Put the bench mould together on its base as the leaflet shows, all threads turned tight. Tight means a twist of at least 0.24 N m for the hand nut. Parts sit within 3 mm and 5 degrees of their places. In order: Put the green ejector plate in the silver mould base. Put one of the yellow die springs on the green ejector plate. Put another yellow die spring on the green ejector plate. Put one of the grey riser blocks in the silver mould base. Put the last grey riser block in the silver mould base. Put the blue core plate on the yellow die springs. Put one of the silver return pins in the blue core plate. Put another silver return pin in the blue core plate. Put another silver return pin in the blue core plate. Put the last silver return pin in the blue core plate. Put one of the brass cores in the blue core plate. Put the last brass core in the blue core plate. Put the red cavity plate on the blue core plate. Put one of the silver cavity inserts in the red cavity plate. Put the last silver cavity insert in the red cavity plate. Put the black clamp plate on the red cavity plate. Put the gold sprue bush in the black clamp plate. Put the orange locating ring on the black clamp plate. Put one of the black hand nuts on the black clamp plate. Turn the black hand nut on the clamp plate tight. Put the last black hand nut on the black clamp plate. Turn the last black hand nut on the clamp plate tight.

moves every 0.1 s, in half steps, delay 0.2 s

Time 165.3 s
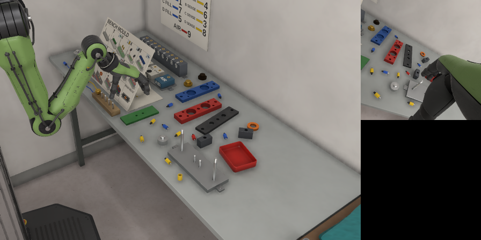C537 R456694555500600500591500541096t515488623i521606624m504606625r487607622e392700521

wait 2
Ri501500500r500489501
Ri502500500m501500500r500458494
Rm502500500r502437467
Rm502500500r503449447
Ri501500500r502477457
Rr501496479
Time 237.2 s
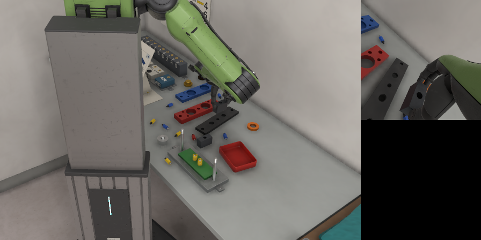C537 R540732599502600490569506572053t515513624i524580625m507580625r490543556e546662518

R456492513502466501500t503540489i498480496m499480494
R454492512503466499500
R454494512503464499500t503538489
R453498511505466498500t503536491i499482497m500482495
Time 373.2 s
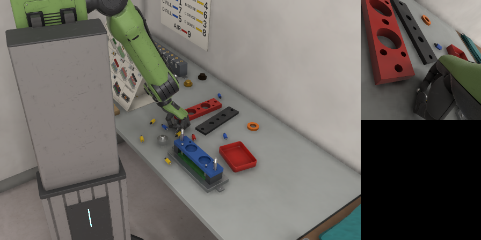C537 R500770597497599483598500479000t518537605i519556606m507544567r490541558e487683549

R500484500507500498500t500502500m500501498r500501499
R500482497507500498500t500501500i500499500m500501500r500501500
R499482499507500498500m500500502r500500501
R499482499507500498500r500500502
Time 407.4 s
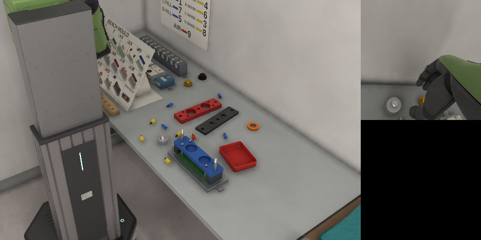C537 R372731754499600507495493600041t515519625i524574626m506575625r490540567e413705667

R552558569498498487500
R541564557499496491500
R530566540498496494500
R519560521499496496500
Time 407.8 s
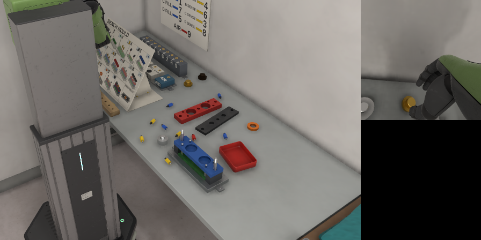C537 R384745770509599504493497600041t515519625i524574626m506575625r490540567e411698675

R508546509502496499500
R503526501
hold
hold
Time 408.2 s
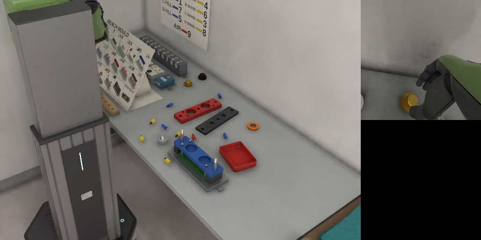C537 R386753772510599504491497600041t515519625i524574626m506575625r490540567e409696677

hold
R505512507
R511524512
R510530510
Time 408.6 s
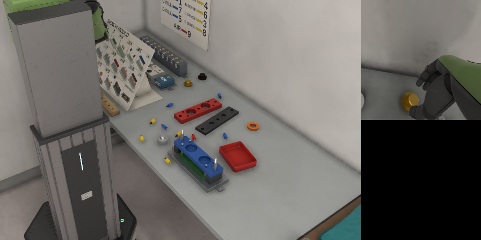C537 R387755773510599504491496600041t515519625i524574626m506575625r490540567e409696678

R507532507500498500500
R503528505
R501522502500498500500
hold
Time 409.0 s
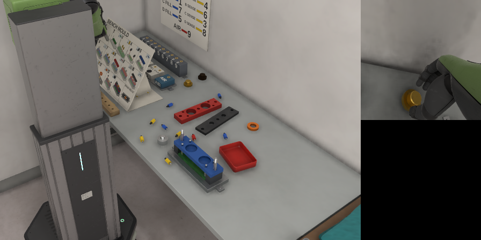C537 R388761775510599504490497599041t515519625i524574626m506575625r490540567e406692681

hold
hold
Rt500505500i500495500m500496501
Rt500513500i500487500m500489501
Rm500488500
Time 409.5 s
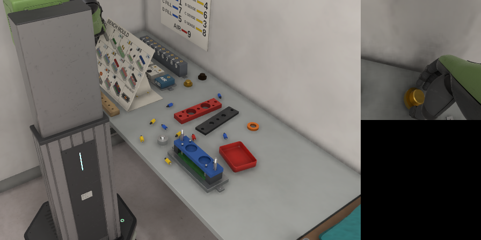C537 R388762774510599504490497599041t515519625i524574626m506575625r490540567e406692681

Rt500504499i500497499m500497499r500500499
Rt501509497i499497498m500498498r500500498
Rt501516494i499493497m500496497r500500497
R500500500t502519494i499491497m500493497r500500497
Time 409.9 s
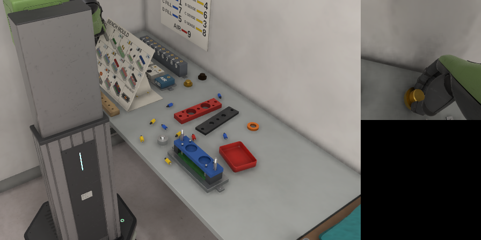C537 R388762774510599504490497599023t515527624i524566625m506566625r490540566e406692681

Rt501516495i499490497m500493497r500500497
Rt501511497i499492498m500495498r500500497
Rr500500497
Rr500500497
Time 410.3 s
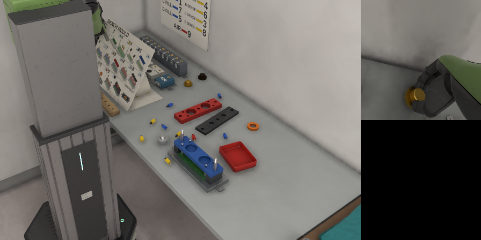C537 R388762774510599504490497599021t515530624i524565625m506565624r490540562e406692681

R499496498r500501497
R500480500
R500460500500504500500
R504432502498510501500r500501498
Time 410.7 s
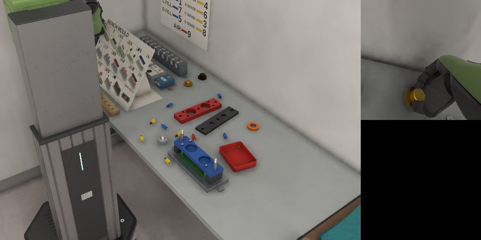C537 R388761774510599504490497599021t515529624i524565625m506565624r490541558e406692681

R509410503496514501500t501512497i498492498
R521408505491522501500t501514496i498491498m500494498
R529418507488528503500t502516495i498490497m500493497r500501499
R536436509486532505500t502517495m500492498
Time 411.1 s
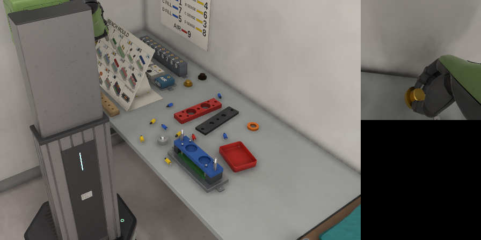C537 R390744775510600500501500600021t515529624i524565625m506565624r490542556e410692681

R536454509483532504500t502518495i498489497
R535470508482528505500
R535480508486524505500
R528492505489520505500
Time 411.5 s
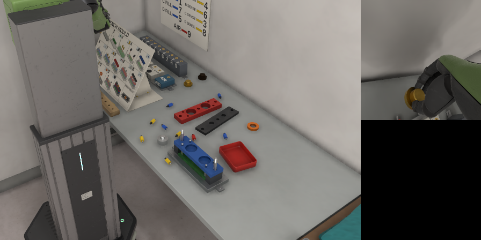C537 R397734776505599488521510597020t515529624i524565625m506565625r490543556e410683688

R521498502492514503500
R510498500497506502500
R503498498500502500500
hold
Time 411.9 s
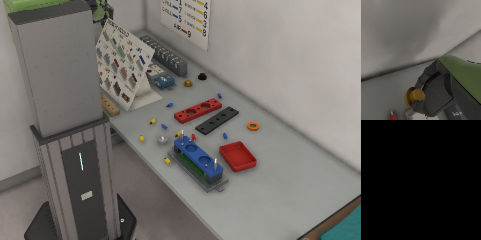C537 R402733777500598480533519592020t515530624i523565625m506565625r490543556e409677692

hold
hold
R500498500
R500494500
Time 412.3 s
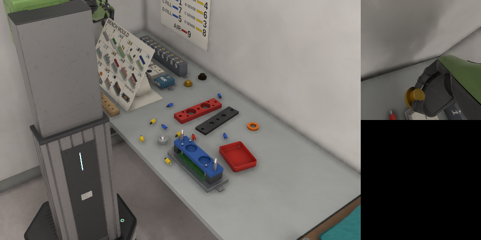C537 R402733777500598480534518592020t515530624i523565625m506565625r490543556e409677691

R500480500e498480501
R500470500m500492496e498466501
R499468498e498468501
R498482497
hold
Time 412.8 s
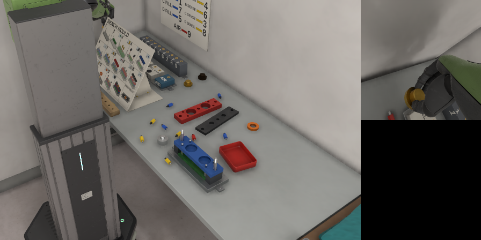C537 R402728777500598480534518592020t515529624i523565625m506565624r490543556e409672691

hold
hold
hold
hold
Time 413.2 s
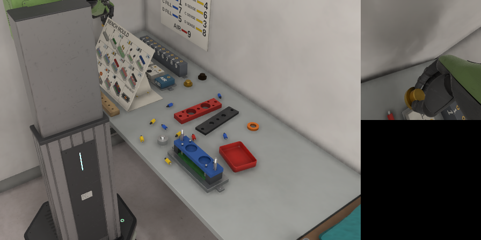C537 R402728777500598480533518592020t515529624i523565625m506565624r490543556e409672691

R500498500 B498500497
B493500489
B486500477
R505496497 B479501466
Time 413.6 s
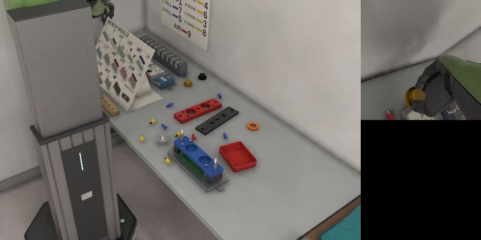C537 R404728776500598480535519592020t515529624i523565625m506565624r490543556e411672690

R506494495 B473501456
B467502448
R500496497 B463502441
B459503435
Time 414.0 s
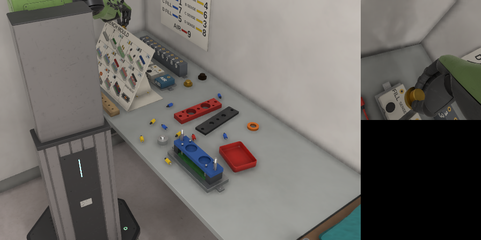C537 R441728760497598480548518586020t515529624i523565625m506565624r490543556e431672676

R500496497 B455503429
B452503425
B450504423
R498496499 B449504420
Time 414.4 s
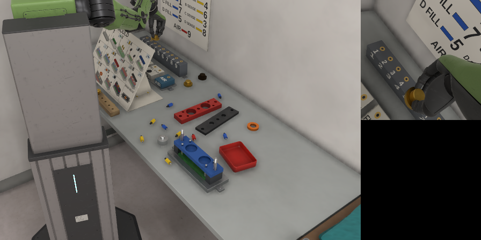C537 R482728731494598481563519575020t515529624i523565625m506565624r490543556e460672648

B449504421
B450504424
B452504426
B456503431
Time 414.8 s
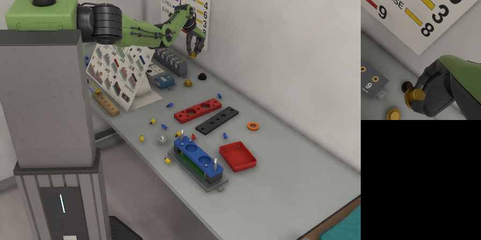C537 R527728683489598483579519558020t515529624i523565625m506565624r490543556e484671608

B459503436
B463503443
B468502451
R498498502 B473502461
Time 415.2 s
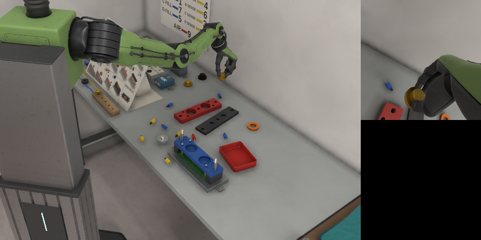C537 R554728636486598486589518541020t515529624i523565625m506565624r490543556e497671571

R495498503 B479501470
B486501479
R498500504 B493501488
R498500506
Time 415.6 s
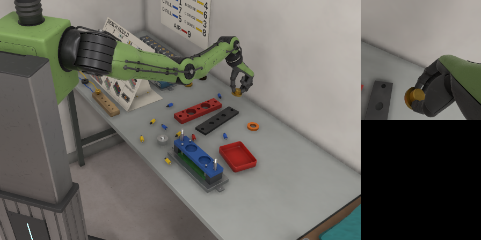C537 R562727611485598488593518532020t515529624i523565625m506564624r490543556e500672552

hold
hold
R500498496
hold
